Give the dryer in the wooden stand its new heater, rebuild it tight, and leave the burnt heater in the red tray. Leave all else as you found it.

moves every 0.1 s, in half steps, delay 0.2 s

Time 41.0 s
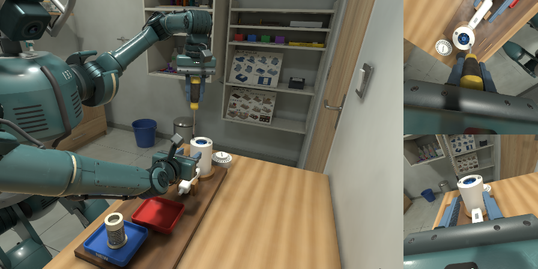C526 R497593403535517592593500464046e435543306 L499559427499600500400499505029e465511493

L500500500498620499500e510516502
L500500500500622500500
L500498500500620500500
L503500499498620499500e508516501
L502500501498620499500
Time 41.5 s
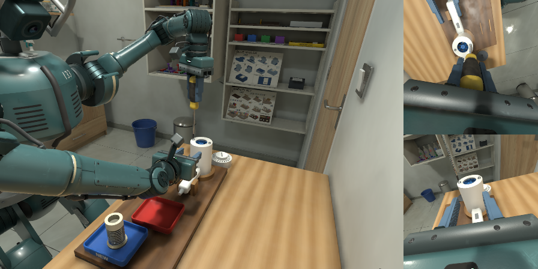C526 R497593403535517592593500464046e435543306 L499559427499600501457499590029e468516494

L500498500498622499500
L498500499498622499500e508514501
L500500500498620499500
L500500500500620500500
L500500500500620500500e507512498
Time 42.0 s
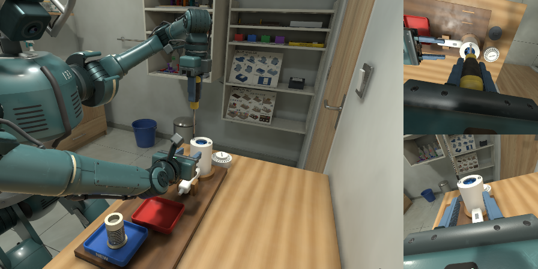C526 R497593403535517592593500464046e435543306 L500559427500600500563500578029e470520494

L501500498498620499500
L498498499498620499500e504510500
L498500499500620500500
L500500500498622499500
L500500500498622499500e506512500
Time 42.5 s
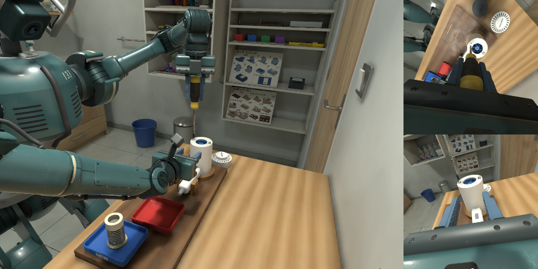C526 R497593403535517592593500464046e435543306 L499559426499600500595501468029e472524494

L499500502498618499500
L500498500499612497500
L500500500500598500500e503506499
L500500500500560500500
hold
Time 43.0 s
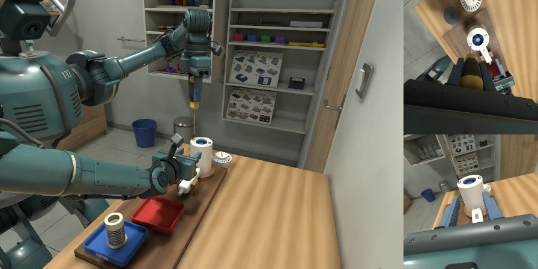C526 R497593403535517592593500464046e435543306 L499559427500600500528500404029e474527494

L500500500500504500500
hold
hold
hold
L498506499500494500500
L497514501500482500500
